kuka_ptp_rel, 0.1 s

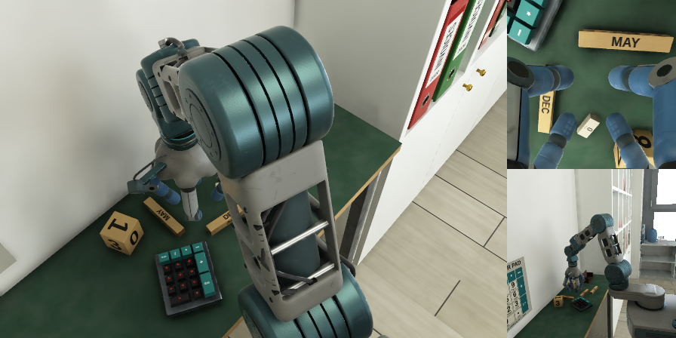R joints 2 21 13 121 0 46 26, 524 -130 52, 0 0 -100, 67 -74 0, 54, tips 0 -37 157, 36 0 157, 0 36 157, -36 0 157. Torso joints 489. Camera 145 165 765, 37 -45 -81, -79 -61 -3

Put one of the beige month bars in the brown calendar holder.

PTP_REL {A1 -0.67, A2 -0.11, A3 0.41, A4 -0.44, A5 0.01, A6 0.02, A7 1.27}
GRIP(53.8)
